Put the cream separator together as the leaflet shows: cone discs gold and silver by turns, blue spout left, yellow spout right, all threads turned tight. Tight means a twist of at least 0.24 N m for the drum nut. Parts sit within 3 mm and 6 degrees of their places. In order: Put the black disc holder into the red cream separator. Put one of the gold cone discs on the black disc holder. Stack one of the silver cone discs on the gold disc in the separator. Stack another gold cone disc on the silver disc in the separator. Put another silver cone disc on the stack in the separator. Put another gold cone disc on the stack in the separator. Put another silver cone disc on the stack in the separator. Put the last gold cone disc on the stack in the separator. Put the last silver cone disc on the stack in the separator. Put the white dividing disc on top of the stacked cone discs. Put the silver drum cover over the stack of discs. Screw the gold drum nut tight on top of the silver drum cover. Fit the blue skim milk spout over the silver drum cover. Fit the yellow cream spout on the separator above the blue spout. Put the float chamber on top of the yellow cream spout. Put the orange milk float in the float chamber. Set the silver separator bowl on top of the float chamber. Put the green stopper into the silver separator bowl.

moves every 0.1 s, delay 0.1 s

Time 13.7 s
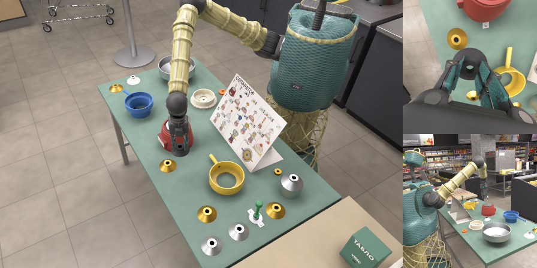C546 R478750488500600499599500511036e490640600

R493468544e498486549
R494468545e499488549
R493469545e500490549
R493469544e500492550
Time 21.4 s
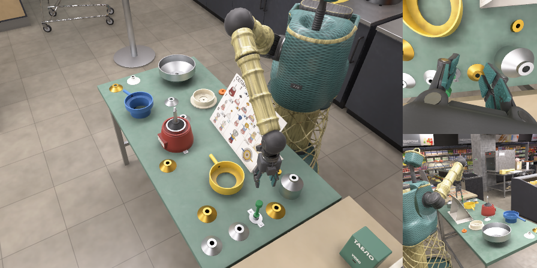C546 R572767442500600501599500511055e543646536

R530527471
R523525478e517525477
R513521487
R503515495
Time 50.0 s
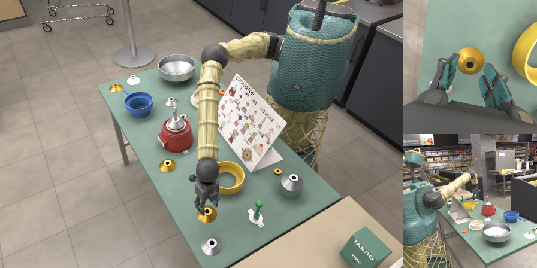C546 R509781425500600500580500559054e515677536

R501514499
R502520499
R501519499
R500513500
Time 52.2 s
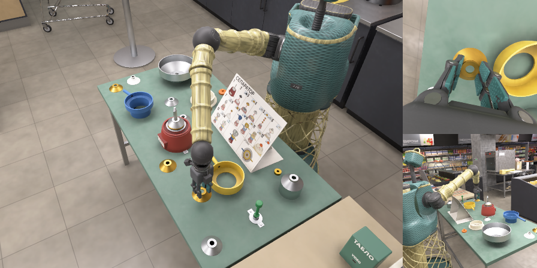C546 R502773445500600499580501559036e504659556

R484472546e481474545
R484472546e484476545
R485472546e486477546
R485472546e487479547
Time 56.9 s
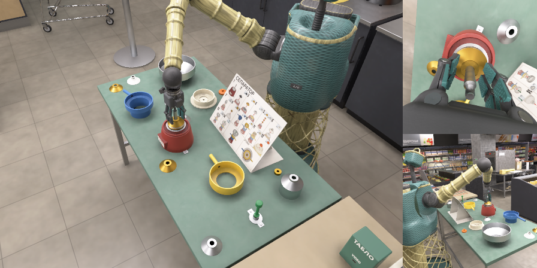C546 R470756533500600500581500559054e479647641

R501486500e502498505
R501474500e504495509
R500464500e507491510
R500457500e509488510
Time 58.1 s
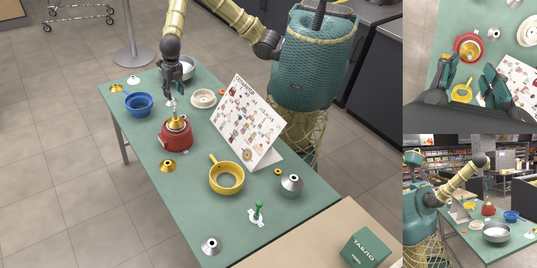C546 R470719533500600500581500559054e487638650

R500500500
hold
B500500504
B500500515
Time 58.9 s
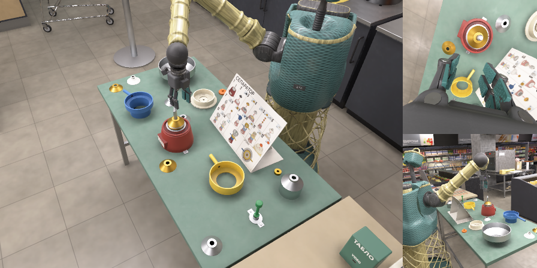C546 R484719511500600500572500569054e485638628

B500500569
R501500500500500500500 B500500569
R501500500 B500500564
B500500555
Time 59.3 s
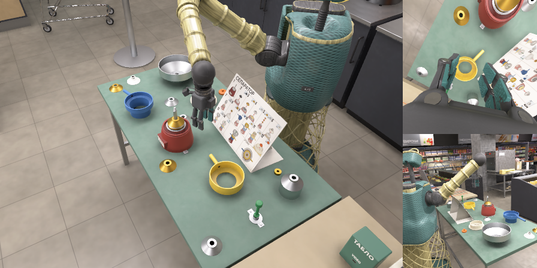C546 R510720480500600500557500582054e488637596

B500500542
R500499502 B500500527
R499499502
R498499502
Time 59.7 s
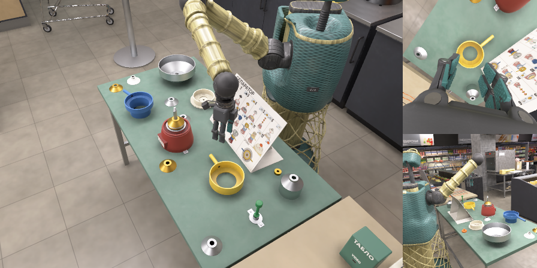C546 R524719469500600500549500587054e492637582

hold
hold
hold
hold
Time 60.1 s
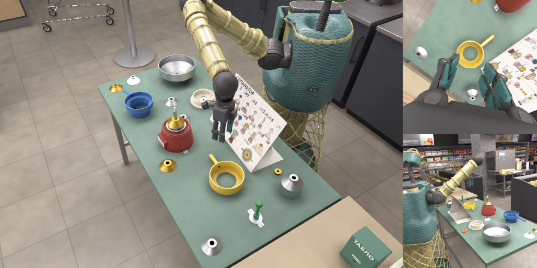C546 R523719469500600500549500587054e491638583

R500500499
R499500492
R498503483
R497514471
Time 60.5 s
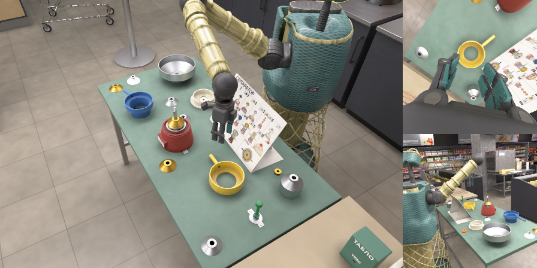C546 R522720466500600500549500587054e492637580

R496525463
R495532458e508512457
R494533457e508516456
R494533457e510516456
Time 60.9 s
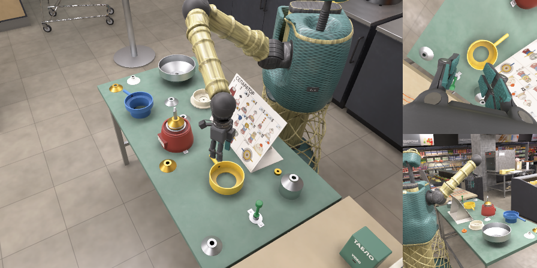C546 R520732449500600501549499587054e497642562

R494533457e511517456
R495533456e512520457
R495533456e513523457
R495533456e515524457
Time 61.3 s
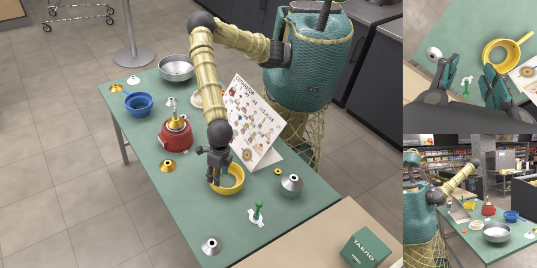C546 R518746430500600501549499587054e503650542

R494533456e515526458
R493533457e515530459
R493533457e517533460
R494533457e519536461
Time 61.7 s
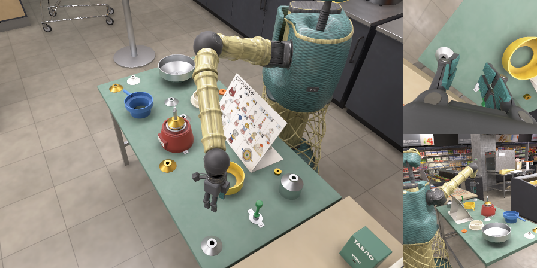C546 R515761411501600501549499587054e510663524

R495533457e521539460
R494533459e522541463
R495532463e521541467
R497527476
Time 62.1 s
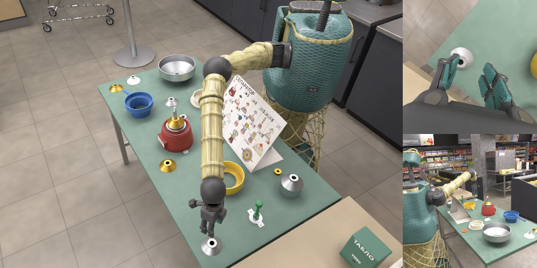C546 R513775394501600501549499587054e520681508

R499519489
R499510497
R501504499
R502501498
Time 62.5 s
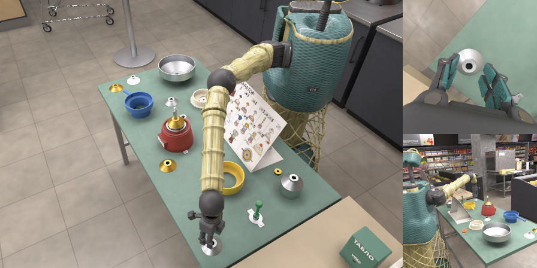C546 R512781391500600500549500587054e522686505

hold
hold
R499499501
hold
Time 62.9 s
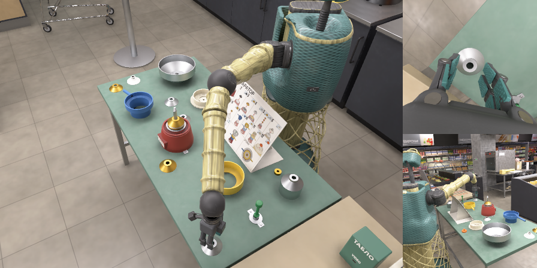C546 R513781390500600500549500587054e522686505

hold
R502504500
R503508500
R503511500
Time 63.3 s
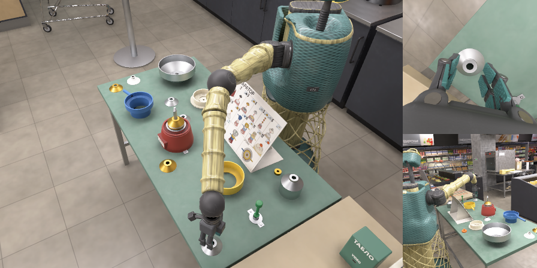C546 R513783390500600500549500587054e522687504

R503511500
R502513500
R501514500
R501511500
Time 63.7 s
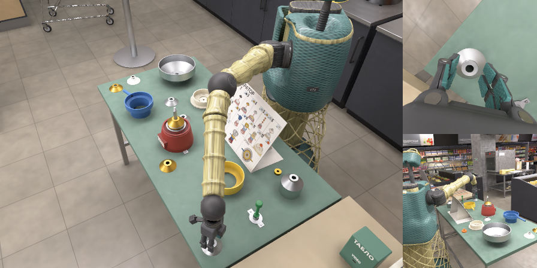C546 R513789390500600500549500587054e523690503

R501505500
hold
hold
R500499500500500500474
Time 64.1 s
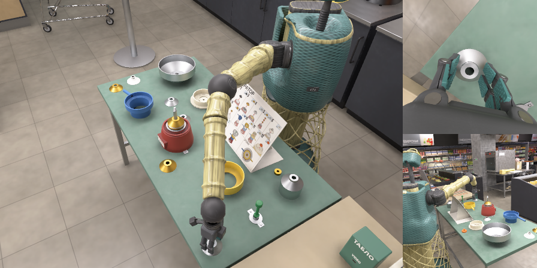C546 R514790390500600500549500587054e523691503

hold
hold
hold
hold
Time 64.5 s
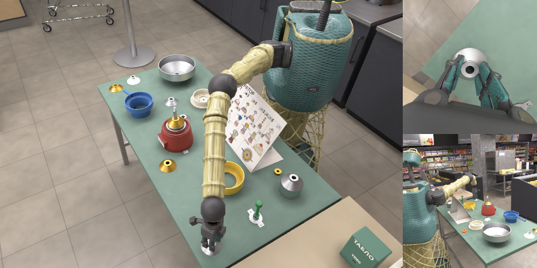C546 R514789390500600500549500587035e523691503

hold
R500501500
R500492500
R502481501
R510468504
R521463507e499472509
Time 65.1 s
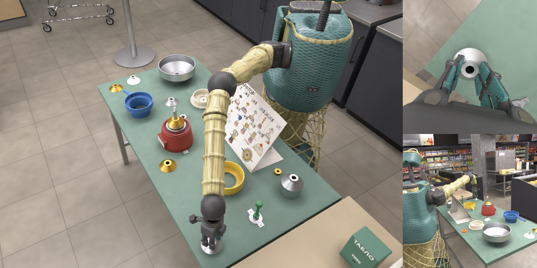C546 R515783391500600500549500587035e523685505

R533464510e501467511
R541470513e503467510
R544472514e505468510
R545472514e507470509
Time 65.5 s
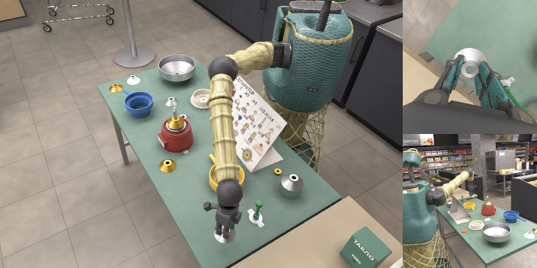C546 R531769396500600499549501587035e523671510

R545472514e509471508
R545473515e510472508
R545473515e511474508
R544473514e513475507
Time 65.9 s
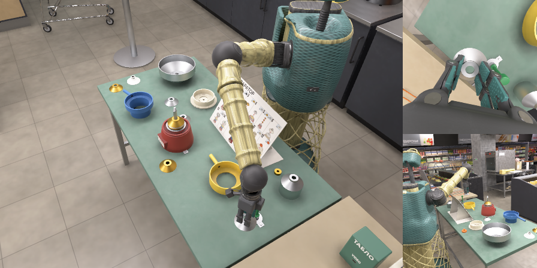C546 R549757403500600499549501587035e527658514

R544473514e514476507
R545473515e514476507
R545473515e515477506
R544472514e516478506
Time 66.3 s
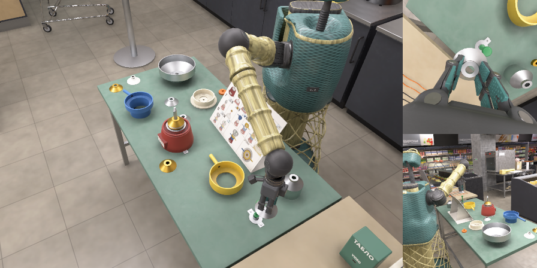C546 R568746409500600499549501587035e534647517

R544472514e517480506
R544473514e518480506
R544473514e519480506
R545473514e520481505
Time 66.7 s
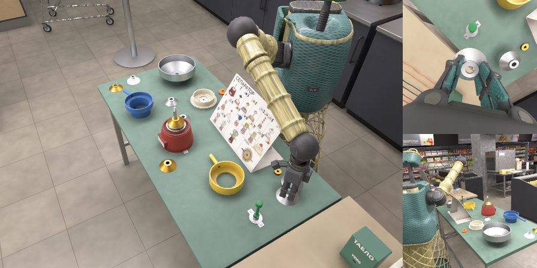C546 R587734415500600499549501587035e541638520

R544473515e520482505
R543473515e520483506
R544473514e521484505
R544473514e522485505
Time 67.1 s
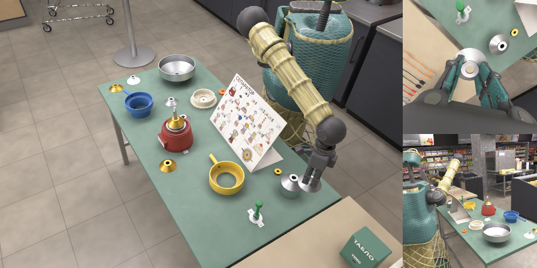C546 R606723422500600499549501587035e550630523

R542475514e522485505
R539478513e520487504
R530487510
R520497506
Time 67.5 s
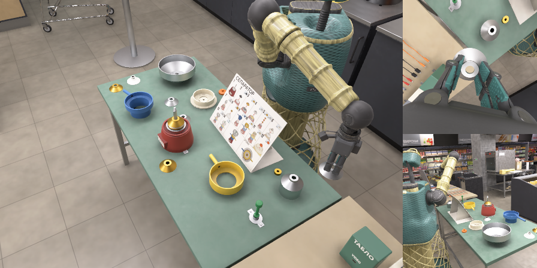C546 R622714428499600499549501587035e559625525

R510502503
hold
R501500500
hold
hold
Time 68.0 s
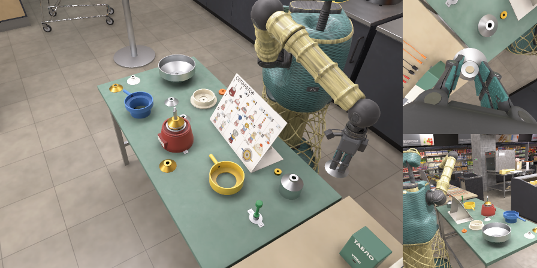C546 R625715428500600500549500587035e560624525

R499499500
R498499500
hold
hold
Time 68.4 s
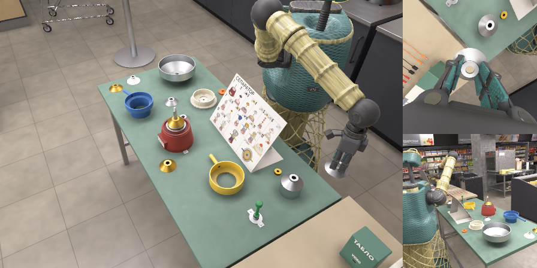C546 R624714428500600500549500587035e560624525

hold
hold
B500500495
B500500487
B500500477
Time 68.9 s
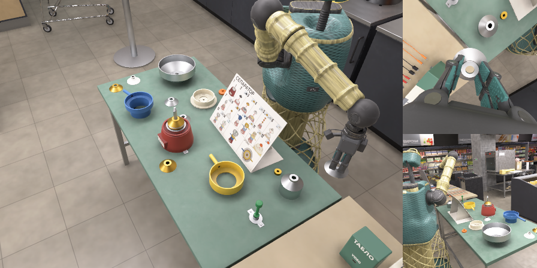C546 R622715428500600500550500586035e559624526

R498499501 B500500466
B500500457
B500500449
B500500442
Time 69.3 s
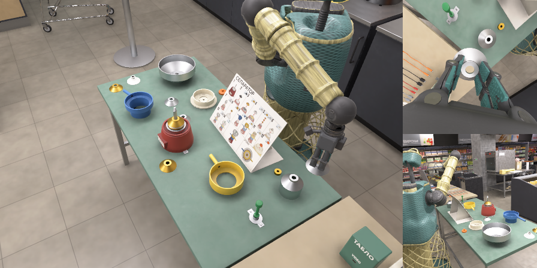C546 R601714432500600500559500581035e547624538

R499499501 B500500435
B500500429
B500500424
R500500500 B500500420
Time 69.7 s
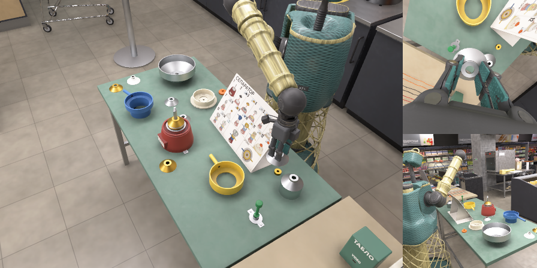C546 R563714446500600500574500567035e530624561

B500500419
B500500419
B500500419
B500500421
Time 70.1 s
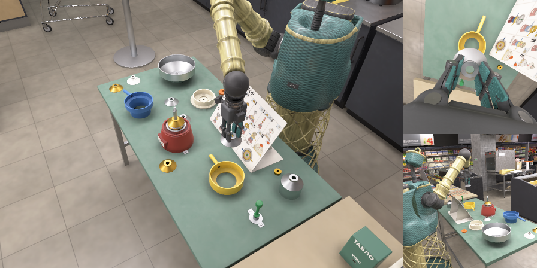C546 R522715471500600500588500547035e518624591

B500500424
B500500428
B500500434
B500500440
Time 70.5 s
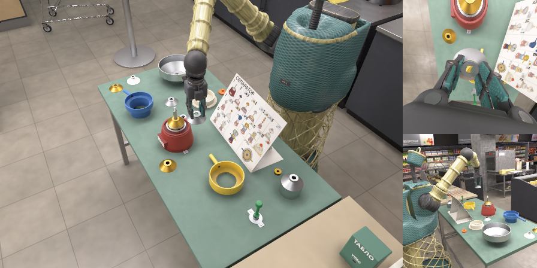C546 R490714503500600500596500527035e514624619

B500500447
R501500499 B500500456
B500500465
R501500498 B500500475
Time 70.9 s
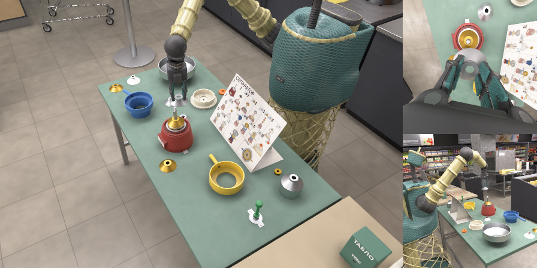C546 R474715527500600500599500512035e514624638

R501499498 B500500484
R502499498
hold
hold
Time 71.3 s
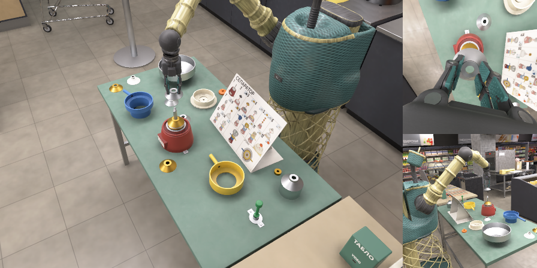C546 R471714534500600500600500508035e515624641

hold
hold
R501501497500498500500
R503505494500497500500
